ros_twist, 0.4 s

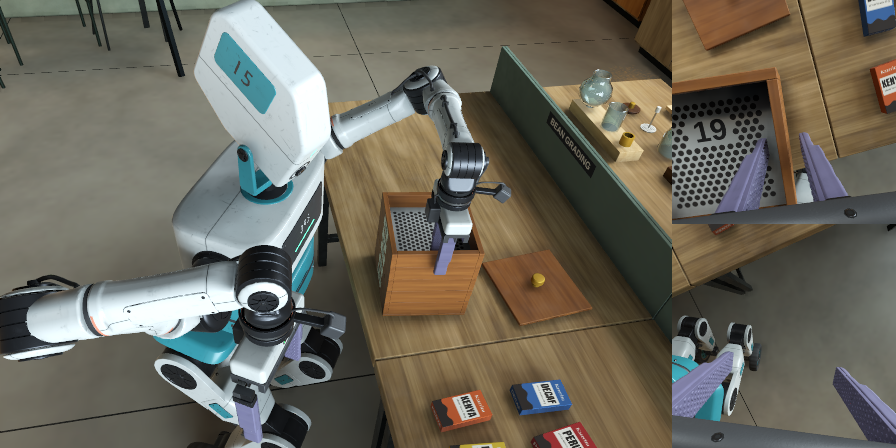R 249 -362 281, 0 0 -100, 0 -100 0, 128. L 416 71 187, 0 0 -100, 39 -92 0, 40. Base. Camera 447 -717 1029, -22 67 -70, 94 34 4

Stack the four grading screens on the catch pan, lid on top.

right_twist: {linear: {x: 0.000, y: 0.000, z: 0.000}, angular: {x: 0.00, y: 0.00, z: 0.00}}
right_gripper: {position: 0.128}
left_twist: {linear: {x: 0.000, y: 0.000, z: 0.012}, angular: {x: 0.00, y: 0.00, z: 0.00}}
left_gripper: {position: 0.040}
cmd_vel: {linear: {x: 0.000, y: 0.000}, angular: {z: 0.000}}
